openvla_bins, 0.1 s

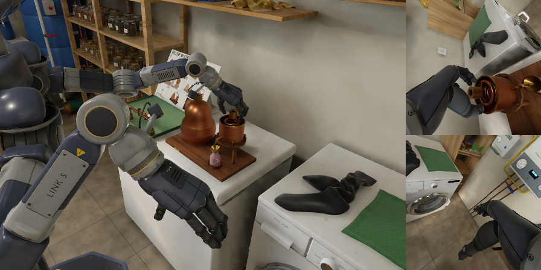R -25 157 497, 1 84 55, 96 15 -25, 96, tips 15 -12 123, 21 106 124, 4 106 125, -13 107 122, -28 104 102. L 114 -82 1060, 21 57 79, -87 -26 42, 55, tips 15 -11 124, 24 -82 125, 6 -82 126, -10 -41 65, -21 -39 59. Base. Camera 712, 2 -85 -53

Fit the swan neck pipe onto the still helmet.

128 128 128 128 128 128 255 128 128 128 128 128 128 128 128 128 128 128 128 128 128 128 128 125 126 128 128 128 147 128 128 128 128 128 128 128 128 128 128 128 128 128 128 128 128 128 128
